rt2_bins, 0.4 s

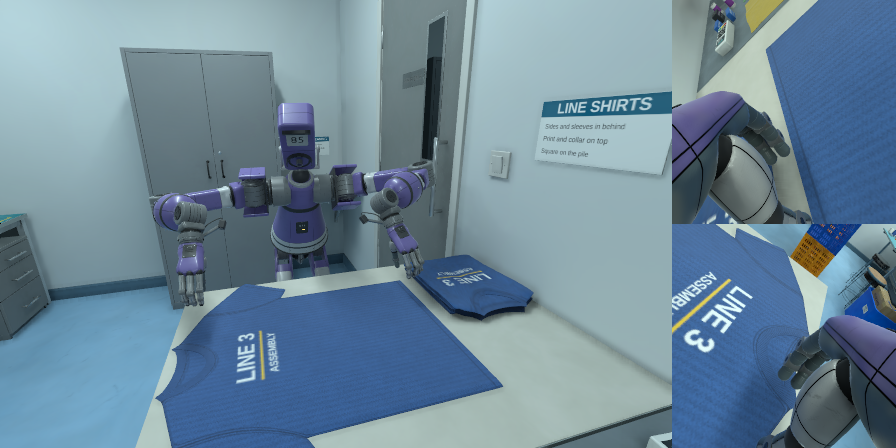R 560 -326 906, 0 0 -100, 100 3 0, 56, tips 15 11 124, 21 83 126, 4 82 125, -12 83 122. L 533 267 897, -9 16 -98, -98 -20 5, 56, tips 15 -11 124, 21 -82 125, 4 -83 125, -12 -83 122. Base. Camera 1383 -113 1334, -94 19 -30, 20 98 -2

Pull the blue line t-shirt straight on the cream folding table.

0 133 121 98 128 128 128 106 128 128 128 128 128 128 128 128 128 128 128 128 133 135 103 107 117 108 107 128 128 128 128 128 128 128 128 128 128 128 128 128 128 128
